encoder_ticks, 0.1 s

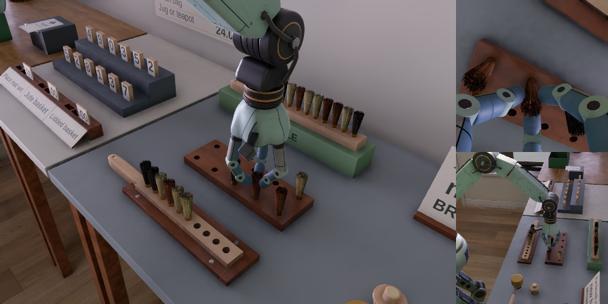R joints 22 34 90 4 49 -89, 494 -206 67, 0 0 -100, 43 90 0, 16, tips 0 -17 147, 13 8 147, -14 8 147. Torso joints 271. Base. Camera -12 -342 507, 75 28 -60, 36 -93 1
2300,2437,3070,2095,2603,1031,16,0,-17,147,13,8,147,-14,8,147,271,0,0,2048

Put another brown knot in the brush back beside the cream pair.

2301,2422,3071,2094,2618,1032,2,0,-15,146,11,6,146,-12,6,145,271,0,0,2048
